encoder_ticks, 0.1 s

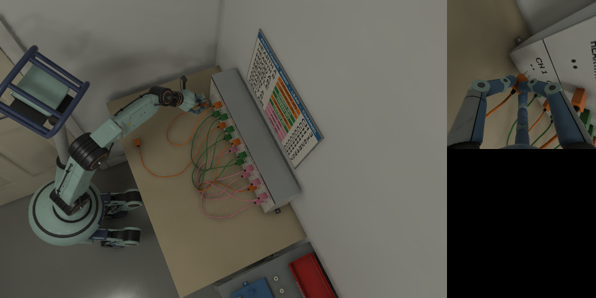R joints -47 10 87 -42 36 106, 537 397 90, 64 27 -72, 66 -66 35, 12, tips 0 -19 145, 2 1 138, -16 12 146. Torso joints 5. Base. Camera 496 -347 1478, 9 35 -93, 100 -4 8
1517,2167,3037,1568,2460,3253,12,0,-19,145,2,1,138,-16,12,146,5,0,0,2048

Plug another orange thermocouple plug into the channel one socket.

1527,2196,3012,1564,2452,3254,0,0,-6,139,2,1,138,-5,-5,137,5,0,0,2048
